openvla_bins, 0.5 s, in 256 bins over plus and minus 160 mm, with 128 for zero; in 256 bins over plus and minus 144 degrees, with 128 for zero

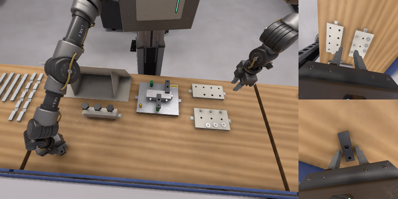R -465 255 804, -3 47 88, 81 -51 30, 44. L 431 -72 773, -4 48 88, -7 87 -48, 34. Base. Camera 857, 3 -48 -88

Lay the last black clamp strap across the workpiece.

127 128 128 128 128 128 9 128 128 128 128 128 128 79 128 128 128
